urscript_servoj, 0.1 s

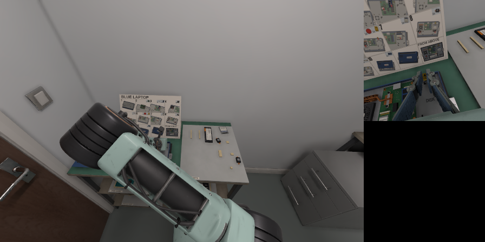R joints -69 55 -32 115 42 -17 -166, 542 281 73, 71 -1 -71, -1 -100 1, 13. Torso joints 411. Base. Head 2 43. Camera 3 137 753, 73 3 -68, 3 -100 0
servoj([-1.2093, 0.9614, -0.5552, 2.0066, 0.7257, -0.2915, -2.9019])
rq_move(232)
set_torso([0.411])
set_base([0.000, 0.000, 0.0000])
set_head([0.0348, 0.7512])

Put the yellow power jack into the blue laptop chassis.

servoj([-1.2085, 0.9722, -0.5535, 2.0012, 0.7175, -0.2920, -2.8889])
rq_move(241)
set_head([0.0368, 0.7512])
